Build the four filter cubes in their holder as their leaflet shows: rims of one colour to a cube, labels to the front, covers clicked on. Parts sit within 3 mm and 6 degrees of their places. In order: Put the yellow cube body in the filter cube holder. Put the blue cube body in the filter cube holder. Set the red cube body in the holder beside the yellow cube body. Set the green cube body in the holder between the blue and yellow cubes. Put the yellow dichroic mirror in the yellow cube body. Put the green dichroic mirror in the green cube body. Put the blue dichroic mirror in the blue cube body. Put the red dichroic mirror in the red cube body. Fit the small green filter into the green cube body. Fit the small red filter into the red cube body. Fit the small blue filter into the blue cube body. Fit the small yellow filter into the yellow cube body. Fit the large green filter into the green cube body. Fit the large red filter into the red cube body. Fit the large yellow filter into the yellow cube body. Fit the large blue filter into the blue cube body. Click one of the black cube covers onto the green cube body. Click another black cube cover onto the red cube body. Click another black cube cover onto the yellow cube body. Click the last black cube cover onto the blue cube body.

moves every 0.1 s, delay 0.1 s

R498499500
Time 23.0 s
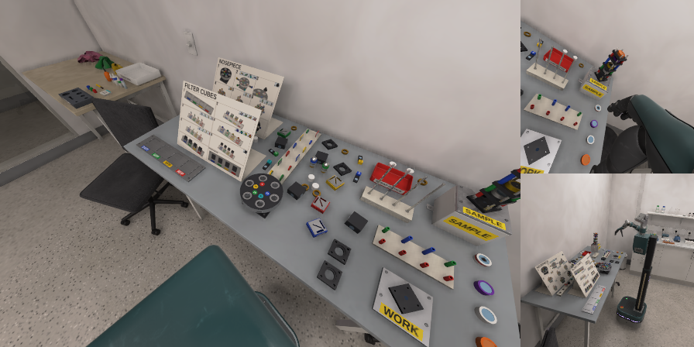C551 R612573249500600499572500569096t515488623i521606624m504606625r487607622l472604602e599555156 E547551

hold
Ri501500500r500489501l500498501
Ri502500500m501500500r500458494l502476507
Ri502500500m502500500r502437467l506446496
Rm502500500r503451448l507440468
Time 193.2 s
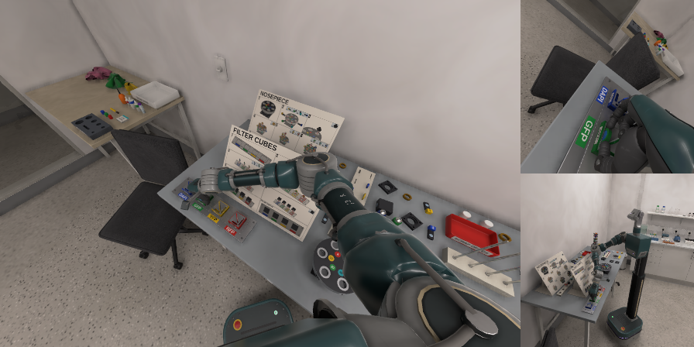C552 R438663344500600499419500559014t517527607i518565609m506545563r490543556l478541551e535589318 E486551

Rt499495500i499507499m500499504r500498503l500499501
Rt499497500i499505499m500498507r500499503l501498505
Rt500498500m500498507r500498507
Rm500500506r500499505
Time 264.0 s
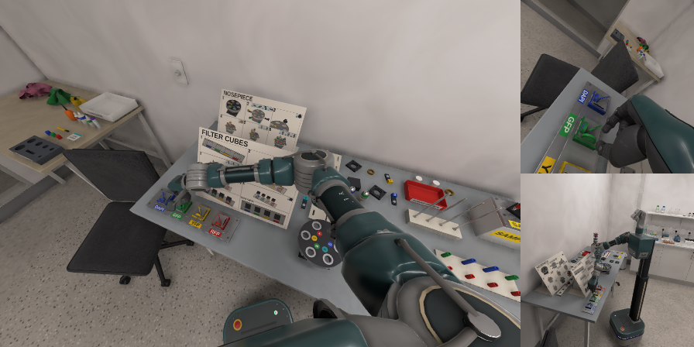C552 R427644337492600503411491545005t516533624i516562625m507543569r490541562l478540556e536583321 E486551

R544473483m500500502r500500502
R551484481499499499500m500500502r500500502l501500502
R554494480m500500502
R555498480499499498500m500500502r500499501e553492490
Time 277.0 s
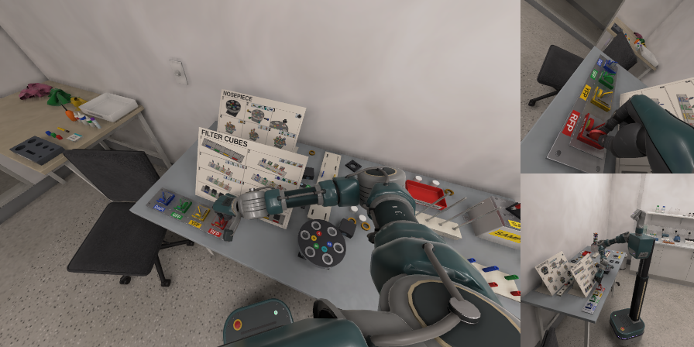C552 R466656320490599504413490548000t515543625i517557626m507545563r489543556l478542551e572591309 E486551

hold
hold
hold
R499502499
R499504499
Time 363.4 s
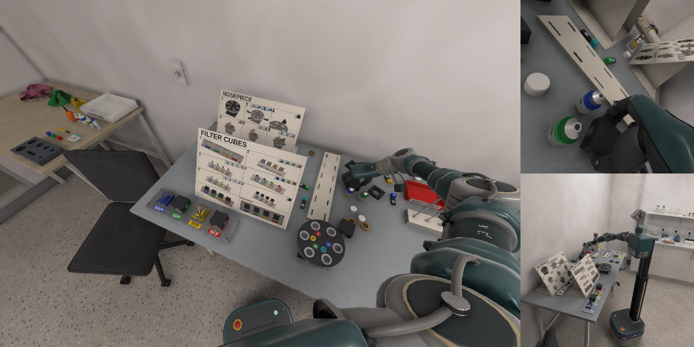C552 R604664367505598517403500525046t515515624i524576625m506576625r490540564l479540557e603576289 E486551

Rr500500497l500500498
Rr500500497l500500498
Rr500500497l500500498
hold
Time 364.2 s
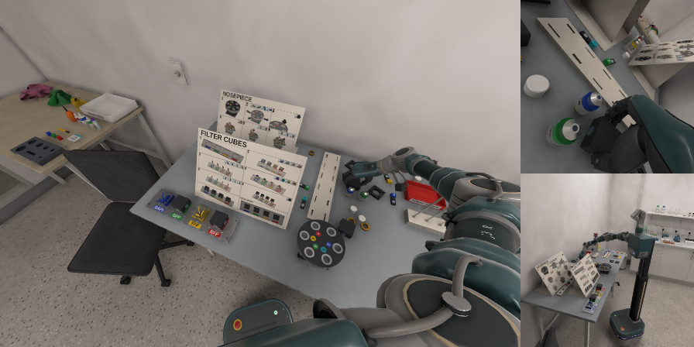C552 R604660366505598517403501525046t515515624i523576625m506575625r490541557l478541552e605573287 E486551

R498447496
R494443491500501500500
R489446483r499501499
R482455471500501500500
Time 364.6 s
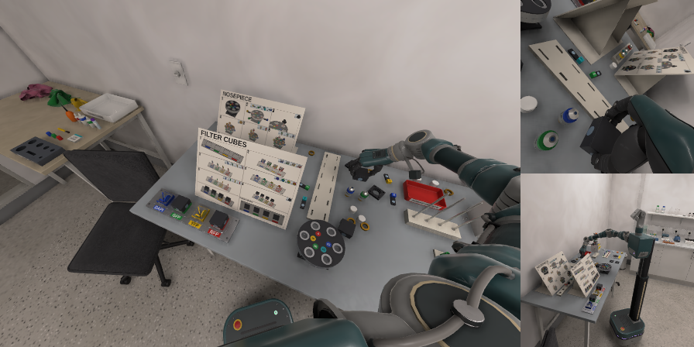C552 R602639363505598517403501525046t515515624i523576625m506575625r490542556l478542551e613562277 E486551

R477465460
R472479452500501501500
R469490450500501501500
R465497452
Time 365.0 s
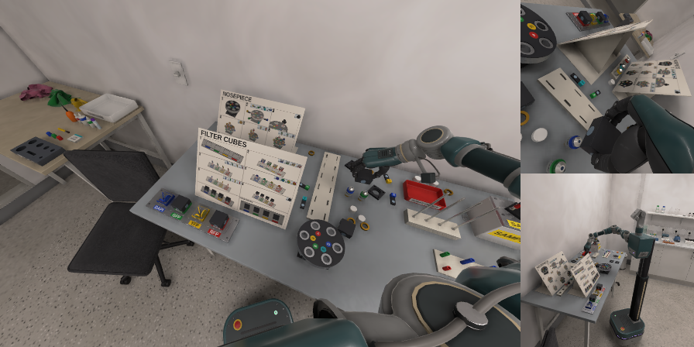C551 R591629347505598517404501527046t515515624i523576625m506575625r489542556l478542550e619552260 E486551

R461499455500501500500
R456500459
R452500463500501501500
R448499469500501501500
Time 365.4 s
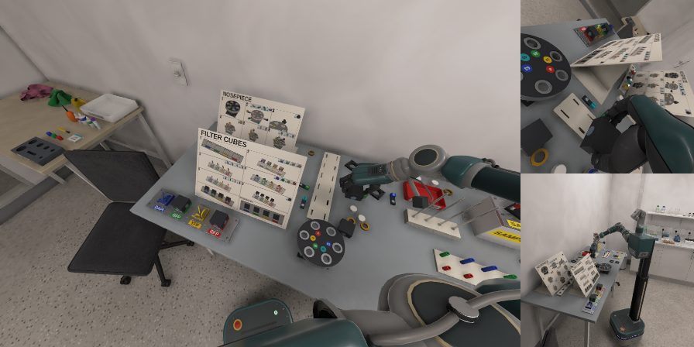C551 R575629330506598517404501528046t515515624i523576625m506575625r489542556l478542550e621545250 E486551

R446499474
R443499479500501500500
R442499483t501538489r500501500
R440499487500502501500
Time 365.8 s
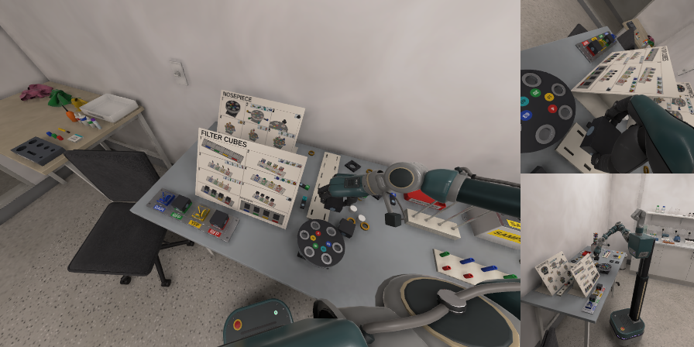C551 R553629321506598517404501529046t515515624i523576625m506575625r490543556l478542550e620545253 E486551

R440499490
R439499492
R439499494500501500500
R438500497500502500500
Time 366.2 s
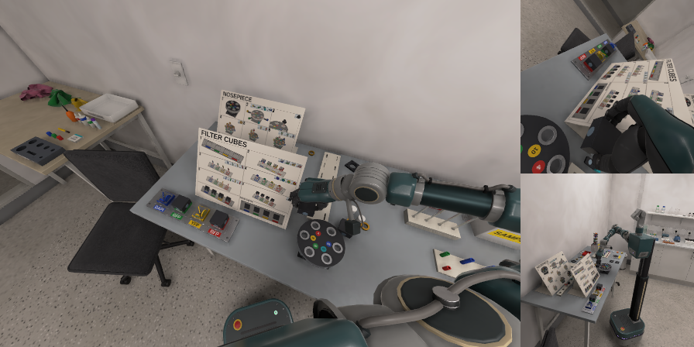C551 R530629318506598517405500530046t514515624i523576625m506576625r490543556l478542550e618557267 E486551

R438499499
R439499500500502500500e468543550
R439498501e462539550
R439499503t504538489
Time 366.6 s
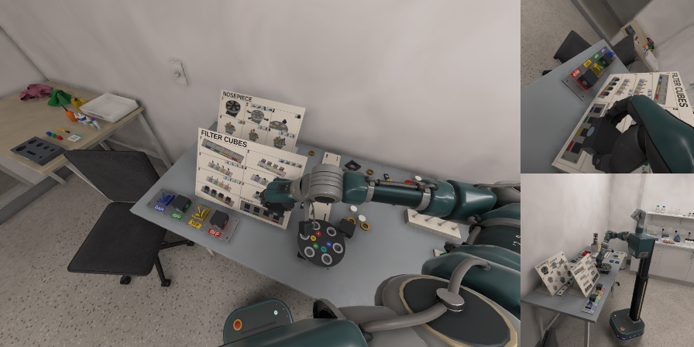C552 R506629318506598516405501533046t514515624i523576625m506576625r490543556l478542550e605574287 E486551

R439499504501501501500
R440499505
R441499505500501500500
R441499506500501500500
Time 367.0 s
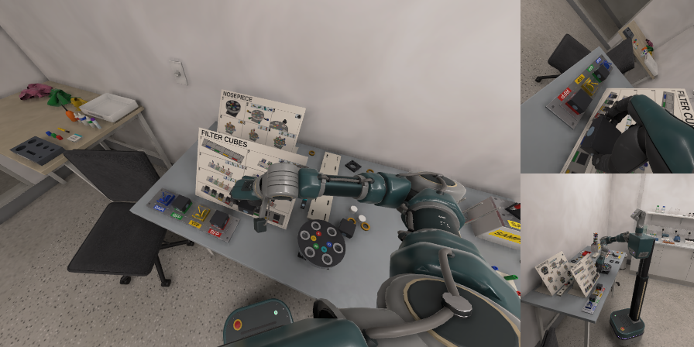C552 R483629321506598516406500534046t514515624i523576625m506576625r490543556l478542550e584588304 E486551

R440500508
R441500509501501500500
R442501509e442506519
R443506509500501500500
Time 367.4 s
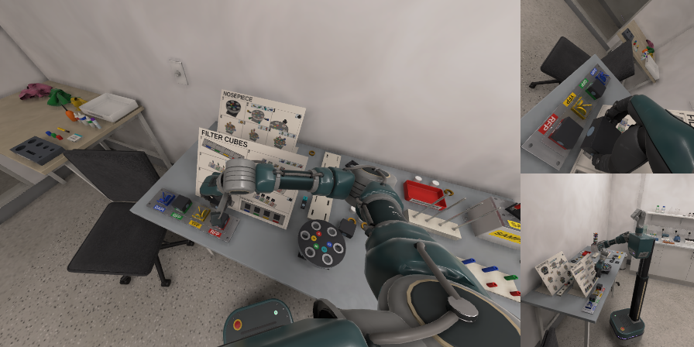C552 R460629325507598516406501535046t514515624i523576625m506576625r490543556l478542550e560593313 E486551

R446514509
R454527507500502501500
R466536505
R481538502501501501500
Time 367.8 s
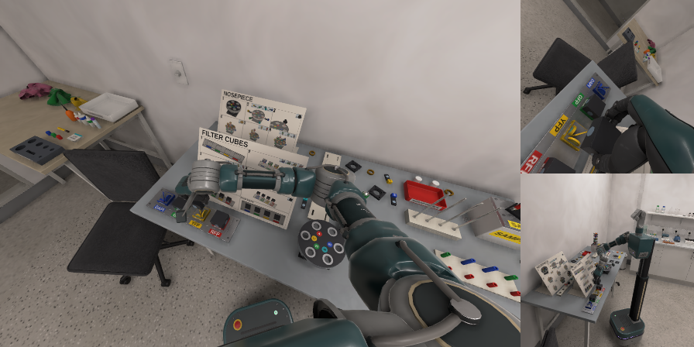C552 R441638328507599515407501537046t514515624i523576625m506576625r490543556l478542550e542598314 E486551

R492532501
R498520499
hold
hold
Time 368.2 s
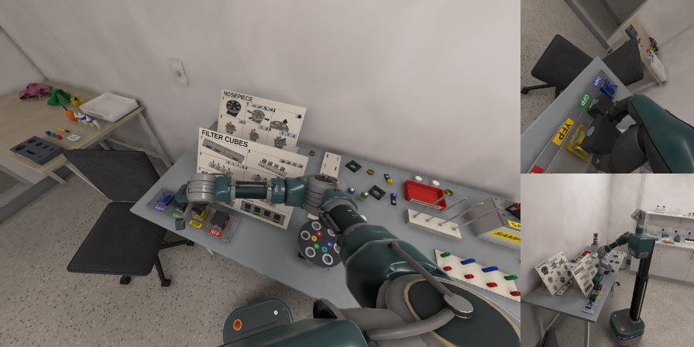C552 R439647329507598516407500537046t514515624i523576625m506576625r490543556l478542550e540602311 E486551

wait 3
R500500499
Rt505538489
R500500499
R500500499
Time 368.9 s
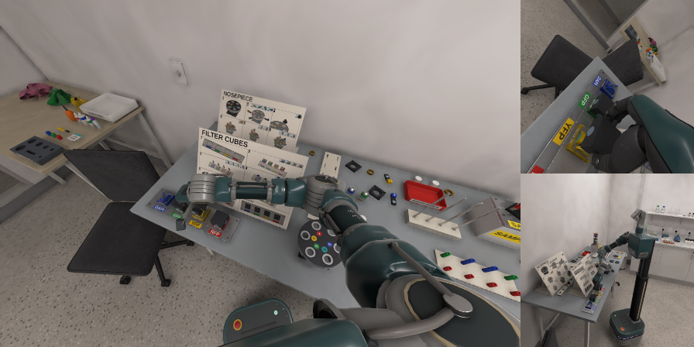C552 R439647329506598516407500537046t516515625i523576625m506575625r490543556l478542550e541602311 E486551

hold
hold
R499507499502499500500
R499514499505498500500
R500519498506498501500
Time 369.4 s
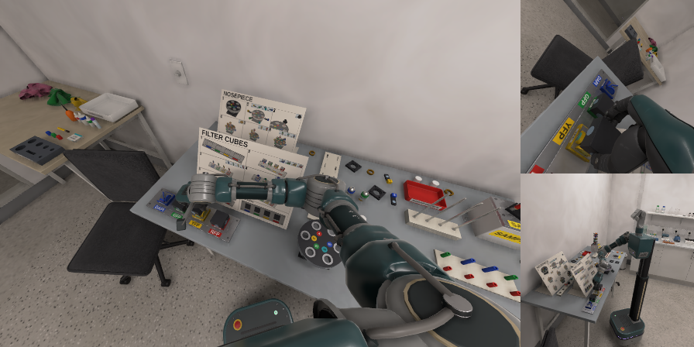C552 R439649329506598518407499536046t516515625i523576625m506575625r490543556l478542550e541603310 E486551

R500517497505499502500
R501515497503500501500
R500511498
R499508498501500500500t502538489
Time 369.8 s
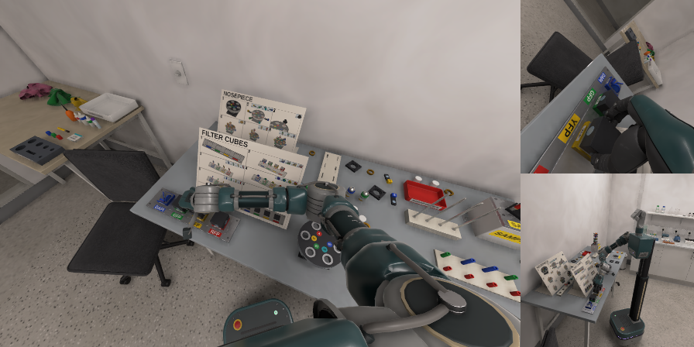C552 R439656329505597523406496535046t516515625i523576625m506575625r490543556l478542550e542607308 E486551

R499506499
R500504499e500498501
R500502499
R500502499
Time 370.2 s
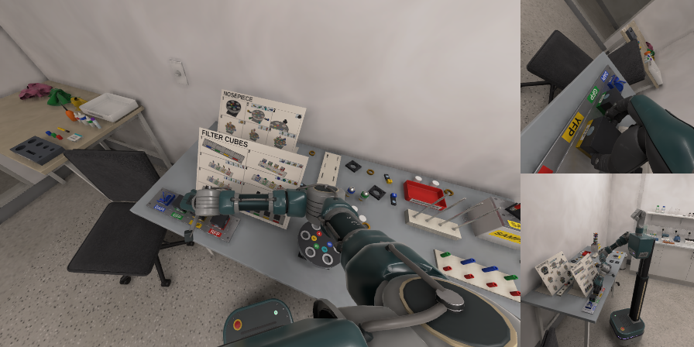C552 R439658329504597524406495535046t515515625i523576625m506575625r490543556l478542550e542607308 E486551

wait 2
R499501500
R499500501
R499500502
R498500503
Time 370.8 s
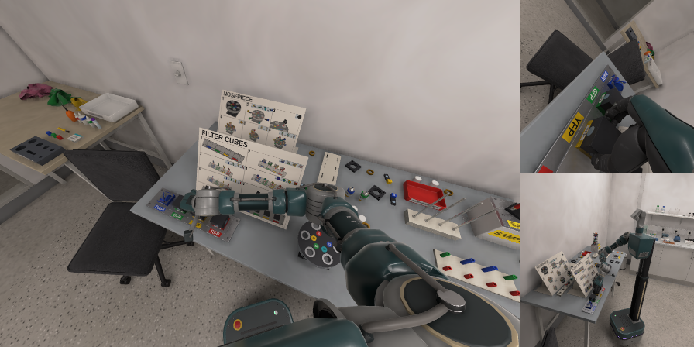C552 R439658329504597524406496535046t515515625i523576625m506575625r490543556l478542550e542606308 E486551

R498500502498500499500
R498500501496500499500
R499501500495500498500
R500502498495500498500
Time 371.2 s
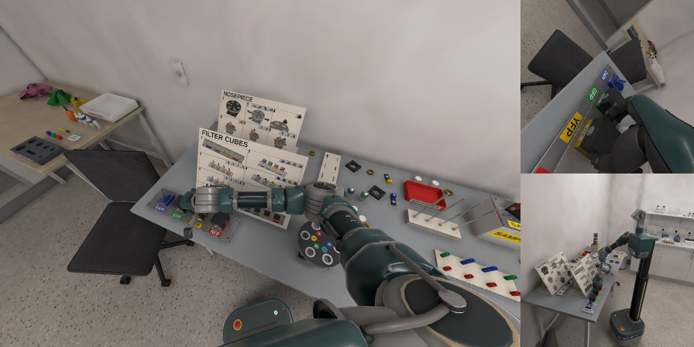C552 R439658330506598520406498535046t515515625i523575625m506575625r490543556l478542550e541605309 E486551

R500505498
R500508498
R500510498
R500512498
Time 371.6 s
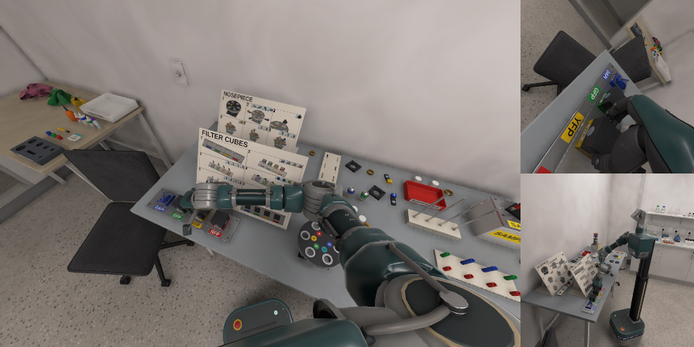C551 R438659330507598517406500535046t514515624i523575625m506575625r490543556l478542550e540605309 E486551

R501514498t502538489m500482495
R501514498t504539489m500481494
hold
hold
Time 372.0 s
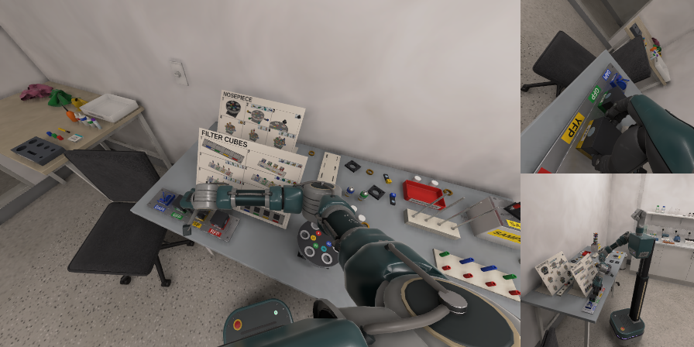C551 R438659331506598518406500535046t514514624i523574625m506574625r490543556l478542550e539606310 E486551

R502510498
R502506498
R502503498
R501501498
R501501498
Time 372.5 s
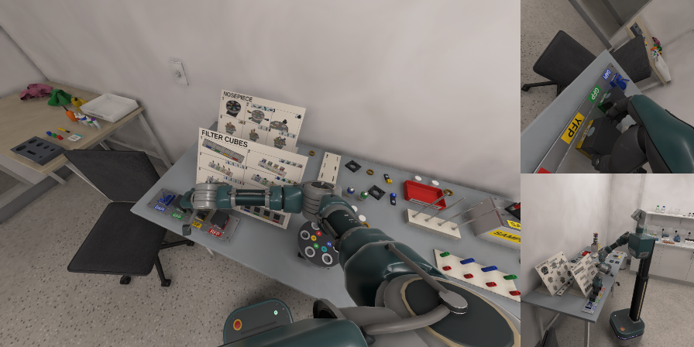C552 R439659330507598517406501535046t514514624i523575625m506575625r490543556l478542550e540605309 E486551

hold
hold
Rt501520497i500491499m500490498
Rt500499500i500499500m500499500
Ri500501500m500501500
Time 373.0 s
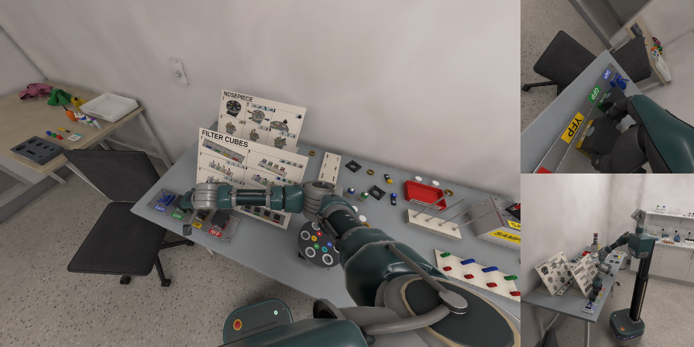C552 R439659330507598517406500535048t514513625i523575625m506575625r490543556l478542550e540605309 E486551

Rt500499500i499501500m500501500
Rt500499500i500502500m500502500
Rt500498500i500502500m500502500
Rt500494500i500509500m500508500r500498503l500499503
